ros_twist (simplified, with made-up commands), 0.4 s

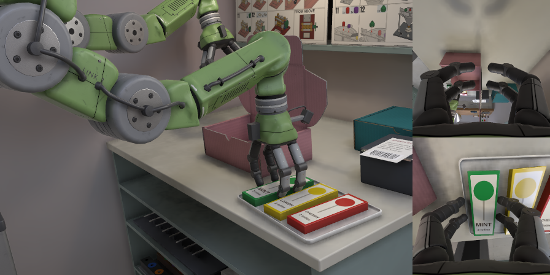R 431 -143 902, 0 -1 -100, -10 -99 1, 57, tips 19 -37 146, 18 37 147, -18 37 146, -18 -36 146. L 612 257 1050, 0 -37 -93, 100 0 0, 20, tips 18 18 131, 18 -18 131, -18 -18 131, -18 18 131. Base. Camera -110 -805 1273, 49 82 -29, 84 -53 -12

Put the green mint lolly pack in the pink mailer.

right_twist: {linear: {x: 0.000, y: 0.001, z: -0.001}, angular: {x: 0.00, y: 0.00, z: 0.00}}
right_gripper: {position: 0.049}
right_thumb: {thumb_x: 0.000, thumb_y: 0.013, thumb_z: 0.000}
right_index: {index_x: 0.000, index_y: -0.011, index_z: 0.000}
right_middle: {middle_x: 0.000, middle_y: -0.011, middle_z: 0.000}
right_ring: {ring_x: 0.000, ring_y: 0.012, ring_z: 0.000}
left_twist: {linear: {x: 0.000, y: 0.000, z: 0.000}, angular: {x: 0.00, y: 0.00, z: 0.00}}
left_gripper: {position: 0.020}
left_thumb: {thumb_x: 0.000, thumb_y: 0.000, thumb_z: 0.000}
left_index: {index_x: 0.000, index_y: 0.000, index_z: 0.000}
left_middle: {middle_x: 0.000, middle_y: 0.000, middle_z: 0.000}
left_ring: {ring_x: 0.000, ring_y: 0.000, ring_z: 0.000}
cmd_vel: {linear: {x: 0.000, y: 0.000}, angular: {z: 0.000}}
